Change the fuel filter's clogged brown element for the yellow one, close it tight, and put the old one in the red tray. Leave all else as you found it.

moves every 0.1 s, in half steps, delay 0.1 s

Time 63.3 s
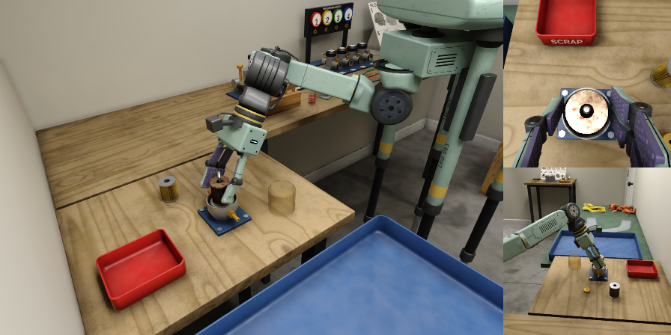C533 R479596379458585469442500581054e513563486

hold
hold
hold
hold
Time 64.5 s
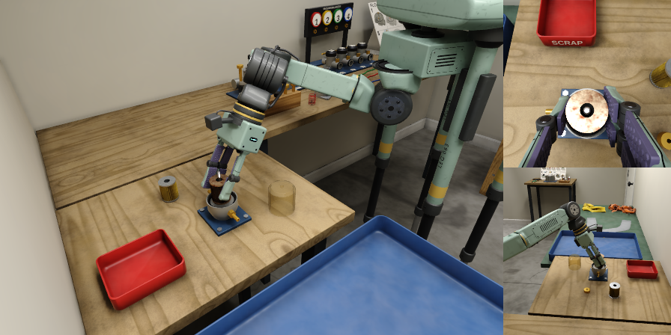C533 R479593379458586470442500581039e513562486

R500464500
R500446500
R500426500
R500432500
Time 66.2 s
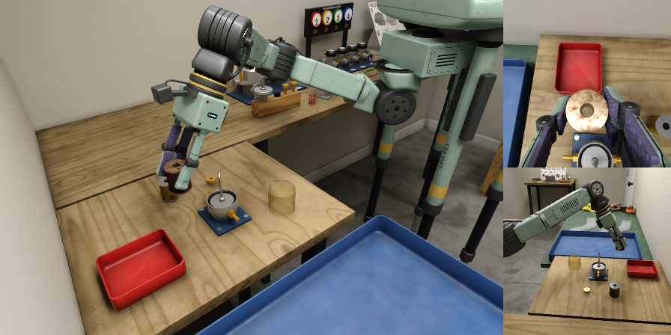C533 R461575361459586469440500580039e514554460

R437550435498498504500
R443564443500498504500
R456582454500498502500
R468592467
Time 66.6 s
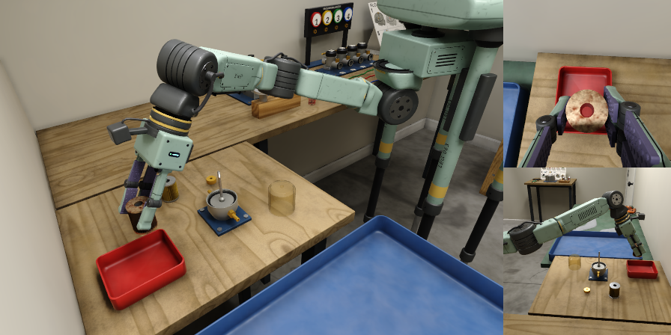C533 R448585347459586469439500579039e515560441

R483584485498498502500
R494568496
R500546502
R502528502
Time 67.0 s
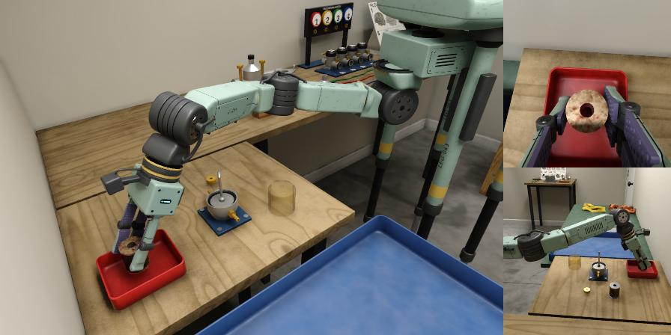C533 R443602343459585468438500578039e513569439

R500512500
R500504500
hold
hold
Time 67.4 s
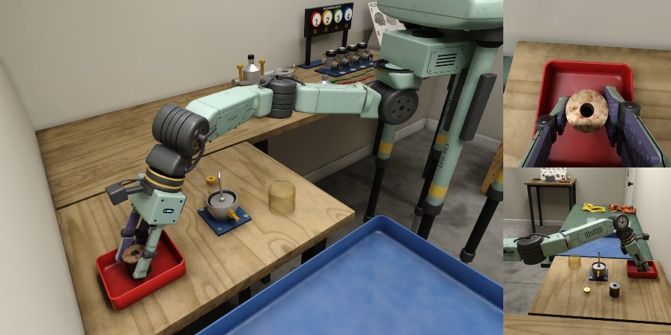C533 R443606343459585467438500578039e512570440

R500502500500500500512
hold
hold
hold
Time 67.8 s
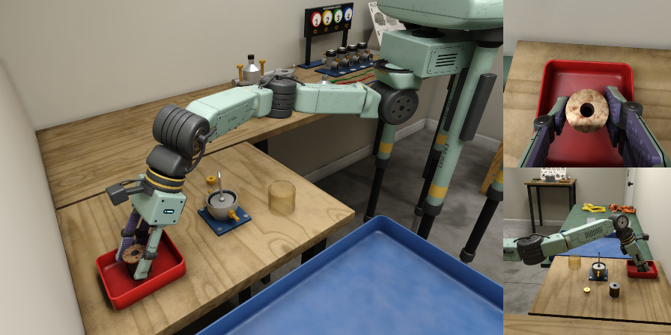C533 R443606343459585467438500578046e512571440

hold
hold
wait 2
R502474502500500500506
R504446506
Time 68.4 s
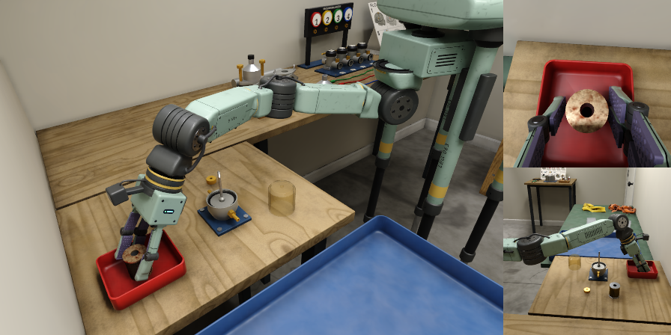C533 R443606343459585468438500578052e512571440

R509416514500504500500
R513404523502508498500
R512406549502512498500
R513422573502512498500e499464556
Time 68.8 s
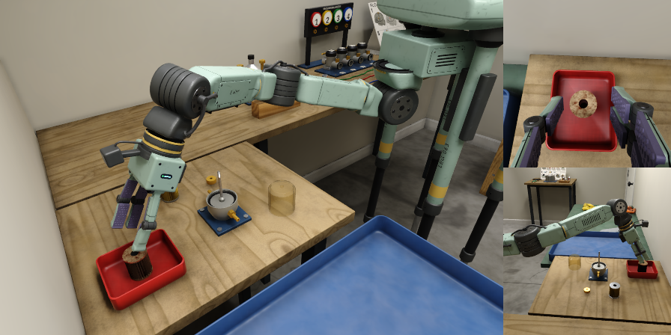C533 R445588347458586469441500581058e514563440

R511446598500512498500
R509466606500510498500
R507486614502510498500
R507500616502512498500
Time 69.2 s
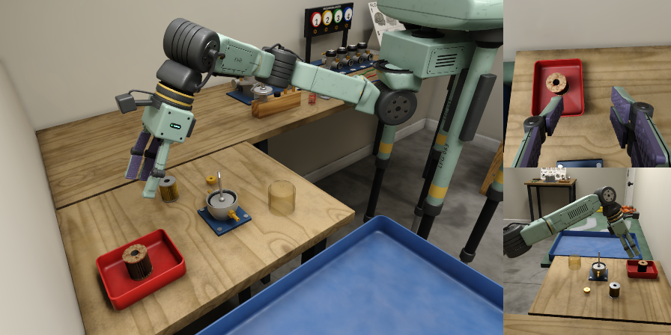C533 R448578367456586473448500585058e513556456

R505516616502512498500
R503532612502512498500
R499550600502510496500
R494564584502510496500
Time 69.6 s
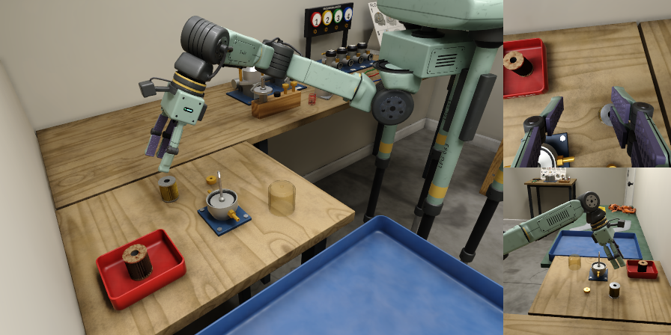C533 R449581390454586478455500589058e514557479

R491564554500508498500
R491552522500506498500
R496530506
hold
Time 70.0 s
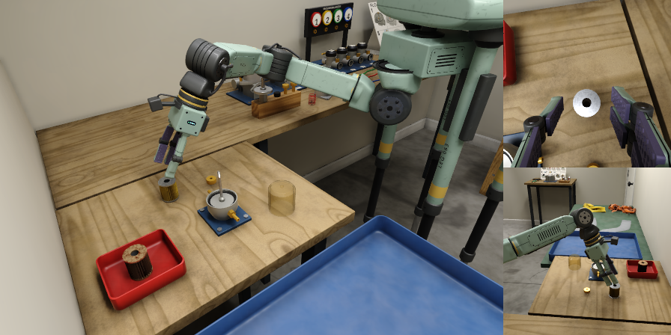C533 R447593400455587480460500592058e514562491

R500500500
hold
hold
hold
R496518498
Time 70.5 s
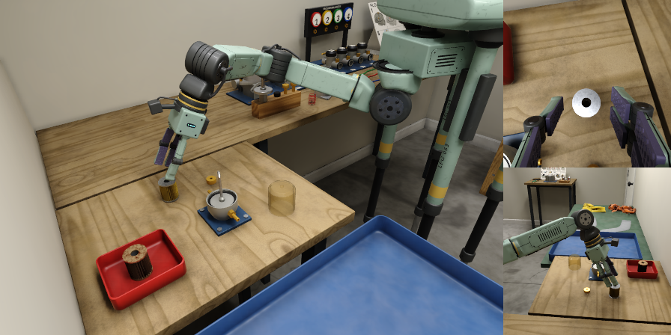C533 R447594400455587480460500592058e514563490

R492538496
R490552494e492532500
R490552494
R492544494
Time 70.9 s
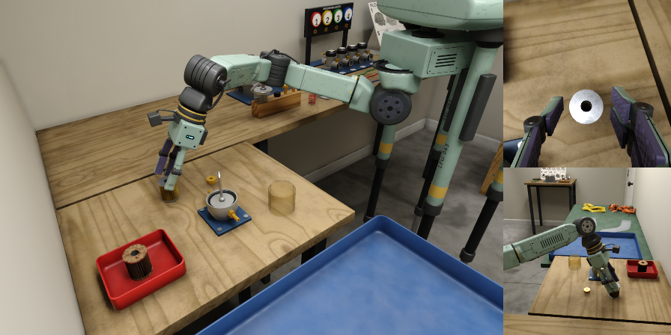C533 R446602399455587480460500592058e513566490

R494530496500500502500
R498516498
hold
hold
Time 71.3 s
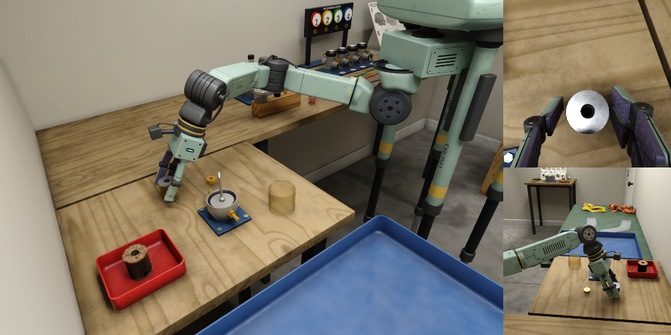C533 R445607398454587480460500592058e512570490

R500500502500500500474
hold
hold
hold
hold
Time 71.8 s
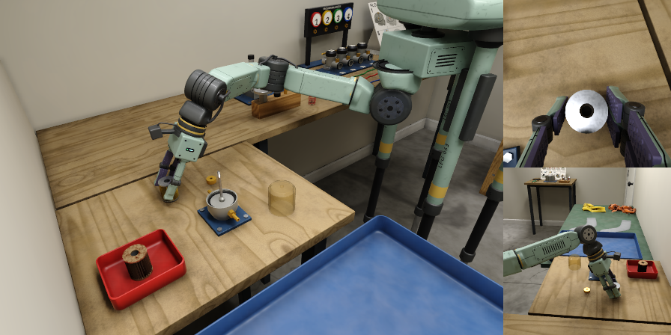C533 R445607399454587480460500592042e512570490

hold
hold
hold
R500498500500500500504
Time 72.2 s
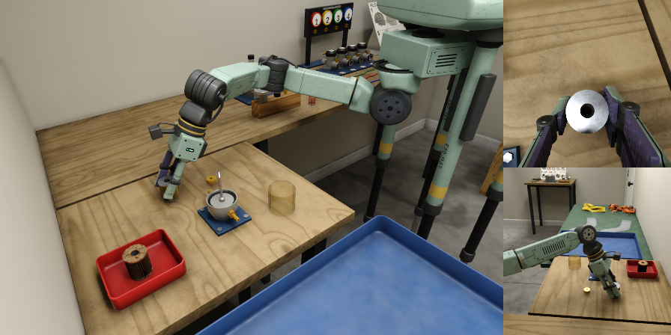C533 R445607399454587480460500592039e512570490

hold
hold
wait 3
R500478498500498500500
R502452498500496500500
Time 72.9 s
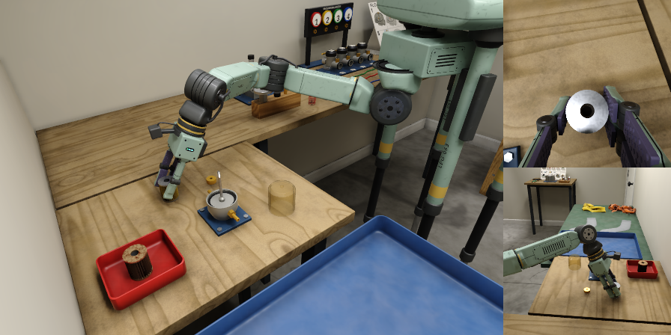C533 R445607399454587480460500592039e512570490

R514422491500492500500
R529406485500490500500
R547404474500488500500
R562410465500486500500
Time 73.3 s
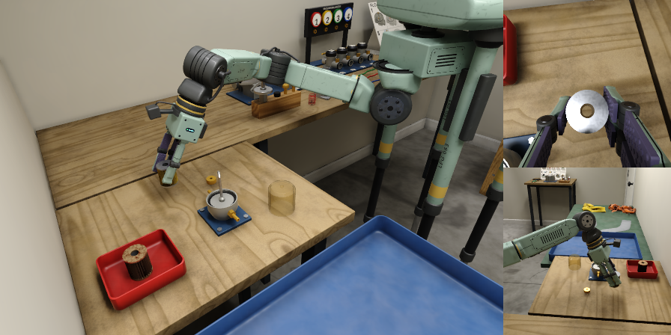C533 R448593397455587478456500590039e514563489

R574424457500486500500
R582440454500488498500
R588458450500488498500
R588476452500488500500
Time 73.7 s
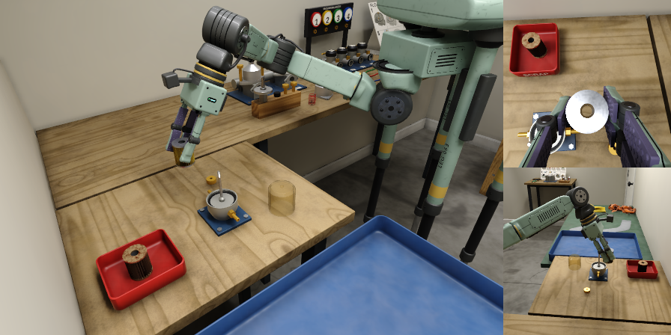C533 R463576388458587474447500585039e516554485

R572494459500490500500
R549506474
R525508485500498498500
R508504496
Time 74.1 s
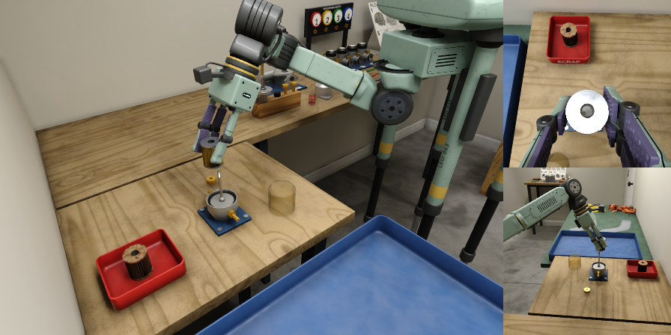C533 R478573380459587471442500581039e516551482

hold
hold
R500514500
R500528500e492520504
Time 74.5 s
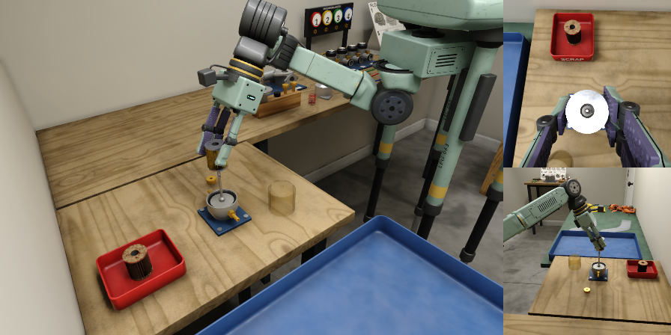C533 R479574379460587471442500581039e516551481

R498542500
R498550500
R500560500
R500564500
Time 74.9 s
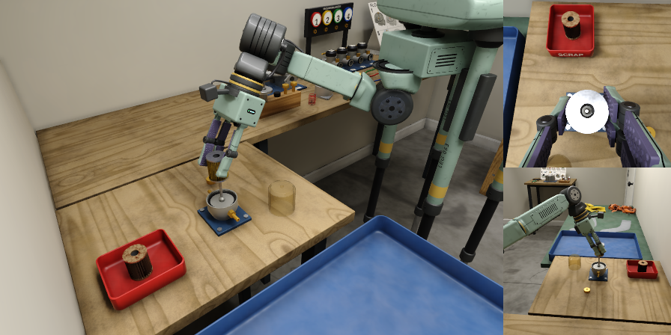C533 R479582379460587471442500581039e515555483

R500552500
R500538502
R500524500
R500518500
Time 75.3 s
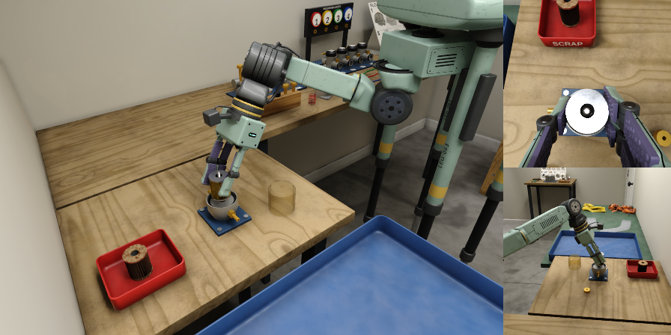C533 R479593379460587471442500581039e513560485

R500514500
R500520500
R500522500
R500522500
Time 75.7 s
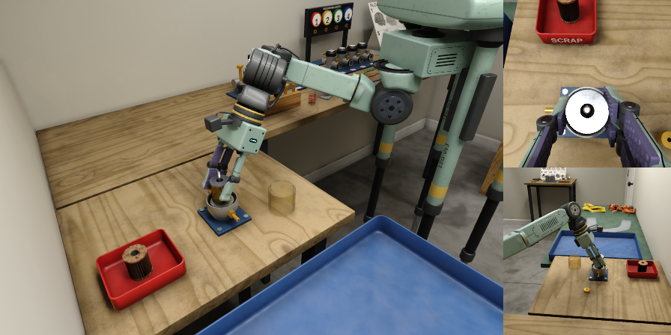C533 R479596379459586471442500581039e513561485

hold
hold
R500514500
R500508500
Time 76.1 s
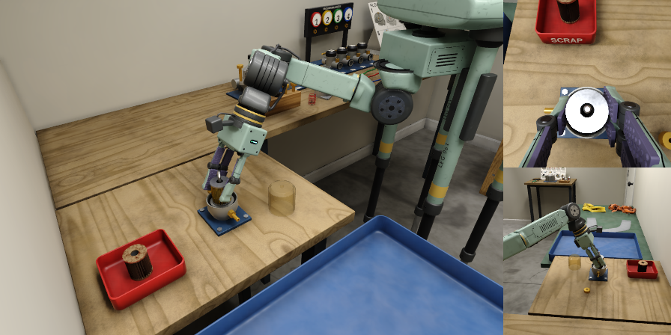C533 R479596379458586470442500581039e513562485

R500502500
R500496500
hold
hold
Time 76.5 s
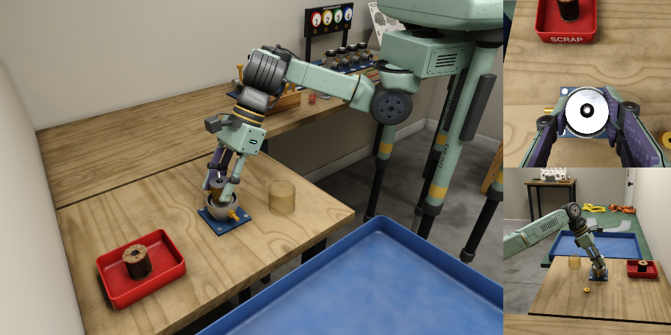C533 R479596379460587471442500581039e513561485

R500496500500500500515
hold
hold
hold
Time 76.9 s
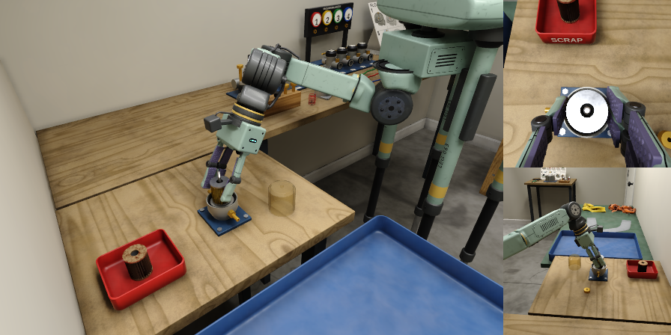C533 R479595379460587471442500581051e513561485

hold
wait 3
R508484506500500500524
R517466513
R525450517502498500500
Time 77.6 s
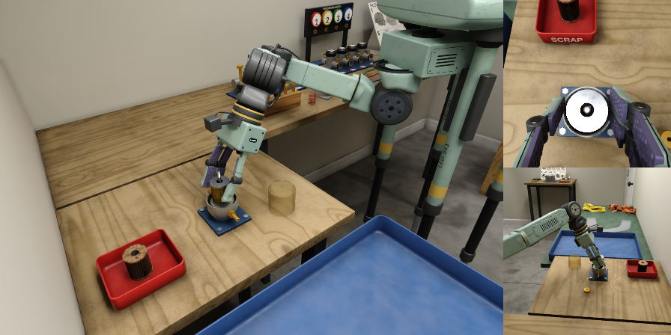C533 R479594380460587471442500581054e514561485

R535446518502494498500
R553458520502494498500
R573472519502492498500
R589490516502492498500
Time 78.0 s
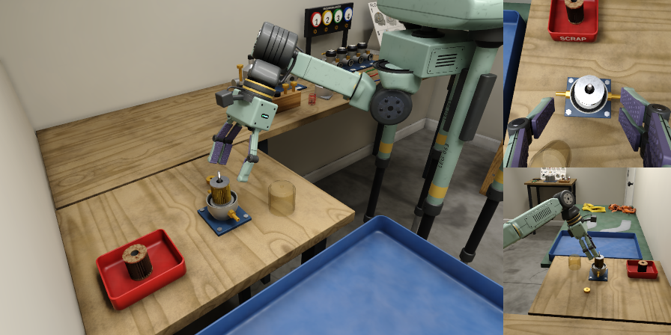C533 R487584384461587470439500579078e516555488

R593506512502492496500e505500514
R588524508504492496500
R578534506504492496500
R554534503502492496500
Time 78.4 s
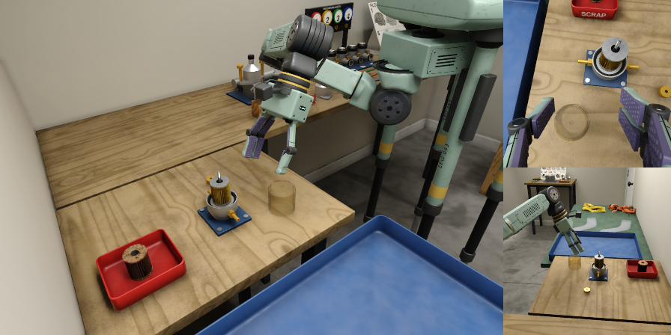C533 R505584386464588470435500576078e518554491

R528530501
R508520500
hold
R500502498
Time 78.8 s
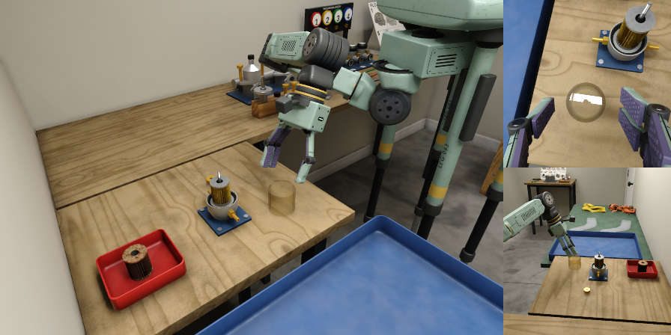C533 R513590387466589469432500574078e517556492

hold
R500504500
R498520498
R496542494
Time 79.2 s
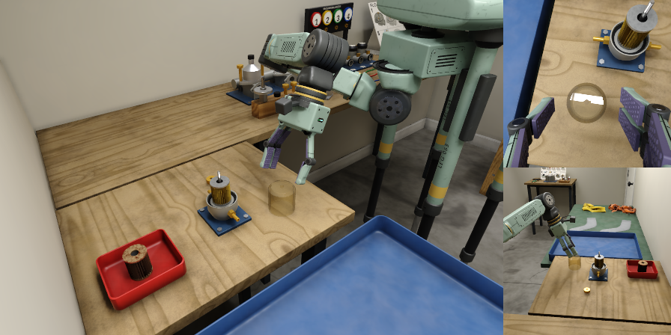C533 R513591386467589469432500573078e517556492

R492558492500498500500
R492564492
R494554492
R496536494
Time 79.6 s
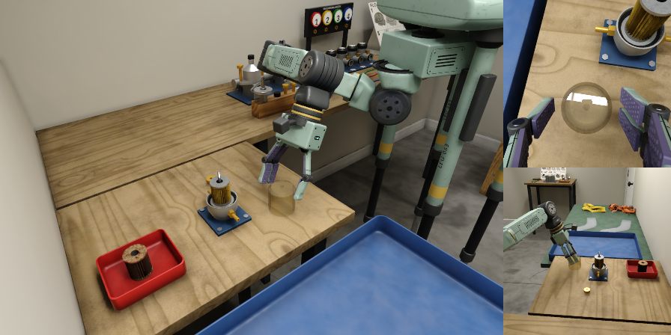C533 R512602385467589469431500573078e515561492

R498516498
hold
hold
hold
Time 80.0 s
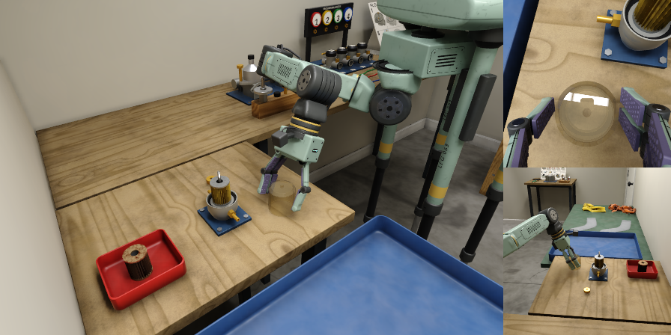C533 R511606384467589469432500573078e515563492

R500500500500500500475
hold
hold
hold
hold
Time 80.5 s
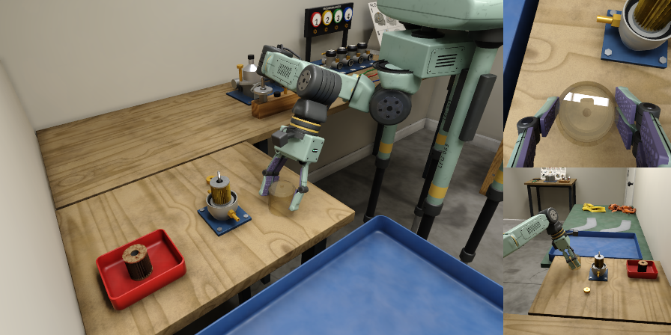C533 R511607384467589469432500573062e515563492

hold
hold
hold
hold
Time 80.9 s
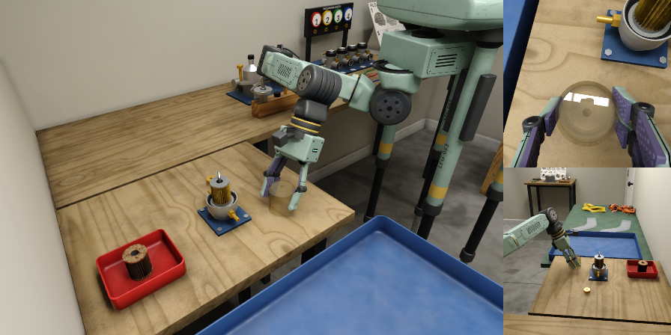C533 R511606384467589469432500573059e515563492

hold
R500480500
R498456500500502500500
R488428499500506500500
R476412495500508500500e507464484
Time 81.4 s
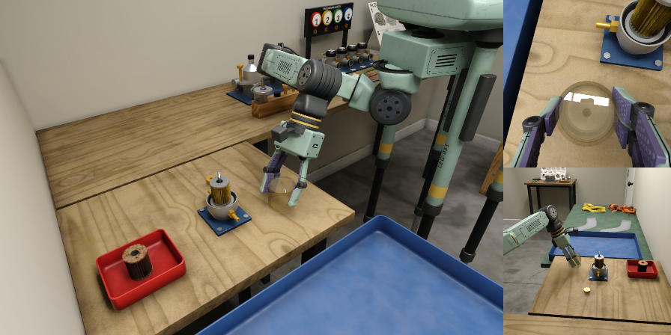C533 R511602384467589469432500573059e515561492

R460408492500508500500e507466478
R446414491500508500500e507468476
R429422489500508502500
R421432486500506502500
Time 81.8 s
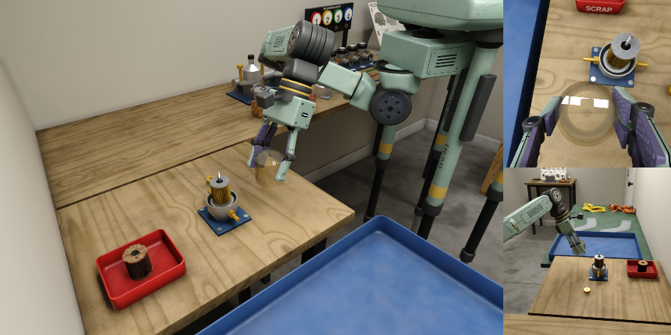C533 R503584383466589471436500577059e517553488

R411452486500508502500
R413474486500508502500
R425494487
R449508490
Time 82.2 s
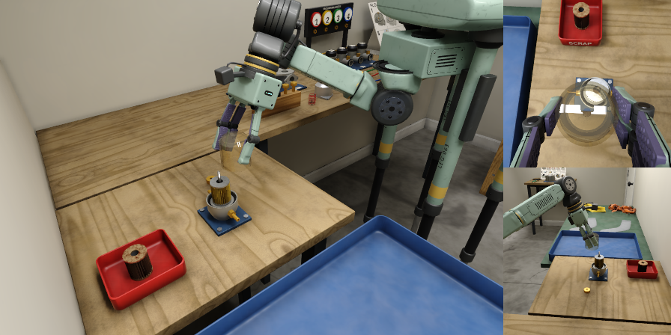C533 R486573380464590473440500580059e517550481

R476510495498502502500
hold
hold
hold
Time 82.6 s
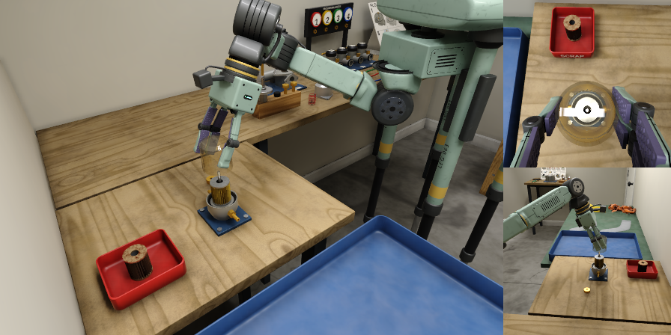C533 R479574379463589473441500581059e516551479

R500524500
R500548500
R500566500
R500564502
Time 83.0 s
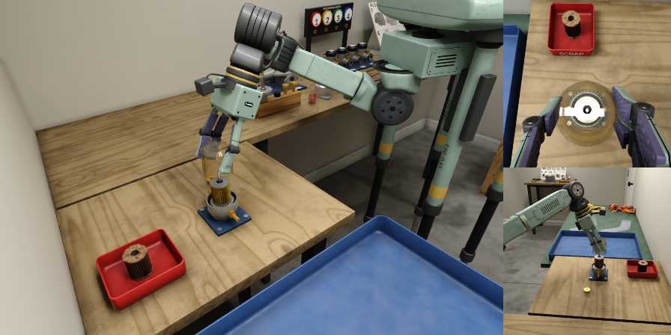C533 R479579379463589474442500581059e515553480

R500550502
R500532500
R500520500
R502518500
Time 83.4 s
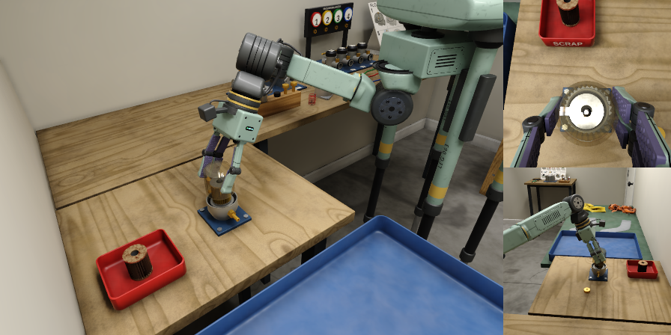C533 R478590379463589473442500581059e514557482

R500516500
R500516500
R500516500e494516498
R500514500e496512502
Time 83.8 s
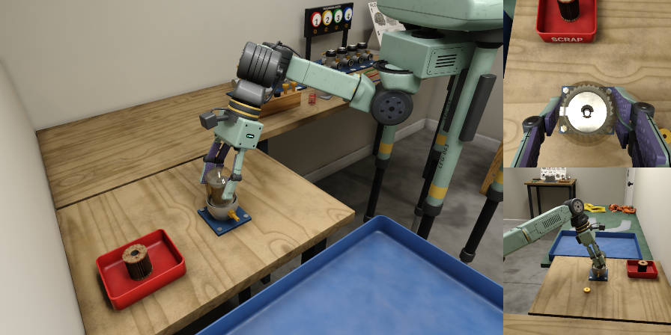C533 R479593379463589473442500581059e514559483

R500508500e498506500
hold
R500502500
hold
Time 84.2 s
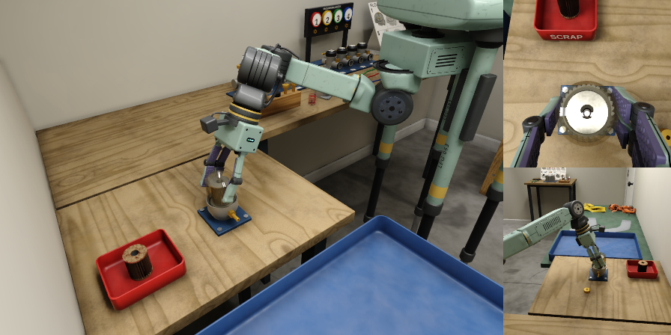C533 R479595379463589473442500581059e513561483

R500502500500500500515
hold
hold
R500500500
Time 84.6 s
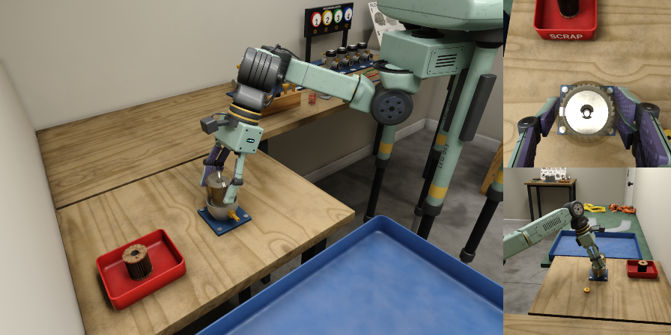C533 R479595379463589473442500581069e513561483

hold
hold
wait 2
R508480506
R517458511502498500500
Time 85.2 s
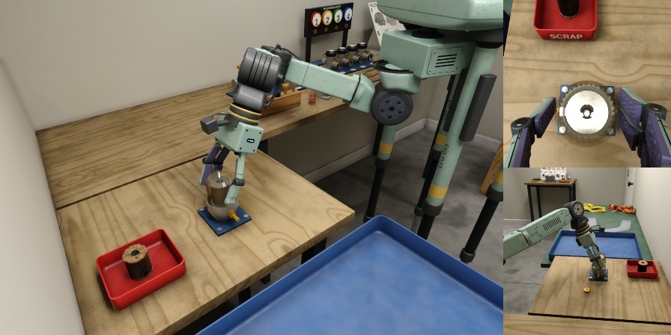C533 R479595379463589473442500581074e513561483

R523444517508486496500
R521446521512476493468
R510454536516470491500
R496468548516468491500
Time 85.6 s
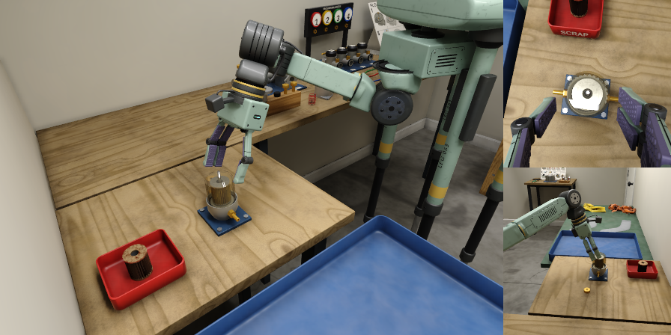C533 R483584383469591475432497574073e515556484

R483486557516466491500
R475502557516468491500
R469514558518468491500
R468522554518466491500
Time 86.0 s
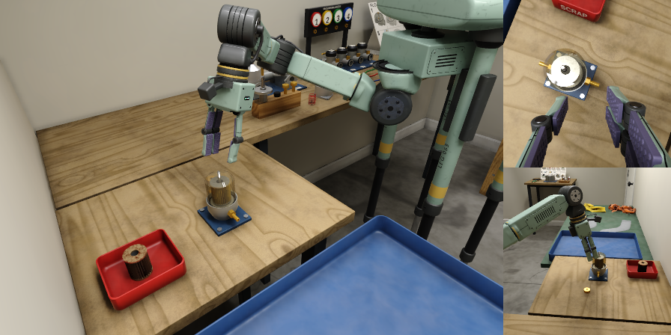C533 R479582395480596479417495555043e516556488

R468530550518466491500
R468536548518468491500
R472544543518468491500
R476548539516468491500e500502502
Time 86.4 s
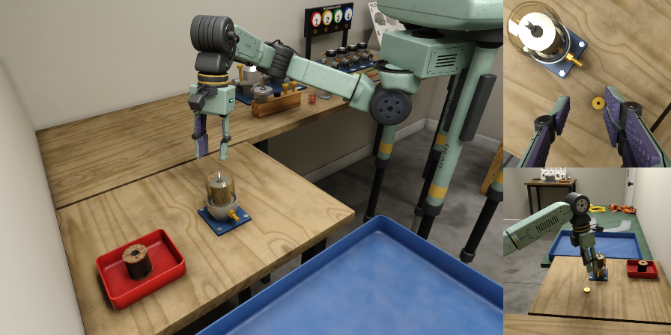C533 R473588406491599488406495532042e515560489

R479554531516468491500e500500498
R485554523516470493500
R492546510512476495500
R496532506508482496500
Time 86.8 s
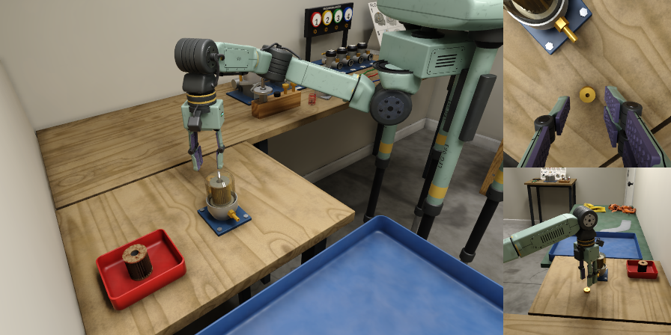C533 R469600412499600498401499510042e514562489

R500516502
R500506500502498500500
hold
hold
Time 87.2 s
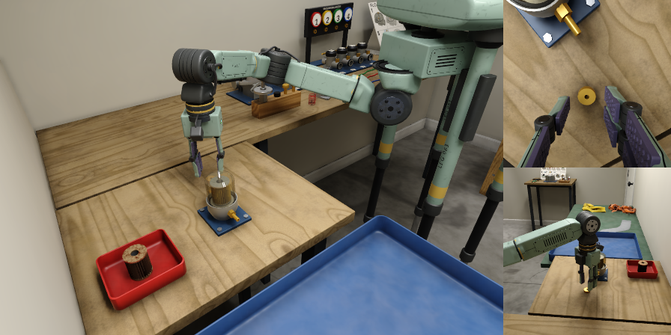C533 R469603412500600500400500504042e513564487

R500516500
R500532500
R500538500
R500530500
